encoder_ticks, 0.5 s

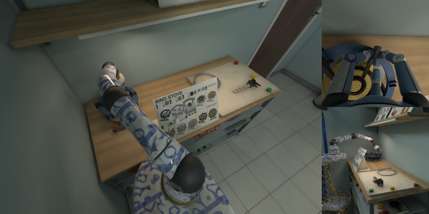R joints -24 71 -43 51 34 44 114, 787 35 920, 42 -19 -89, -48 -88 -4, 4, tips 0 -13 147, 7 6 144, -5 6 144. Torso joints 583. Base. Camera 7 117 1600, 55 -28 -79, -46 -89 0
1772,2858,1558,2627,2436,2552,3349,4,0,-13,147,7,6,144,-5,6,144,583,0,0,2048

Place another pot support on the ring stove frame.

1772,2851,1555,2625,2433,2561,3349,17,0,-22,146,15,11,144,-15,11,145,583,0,0,2048
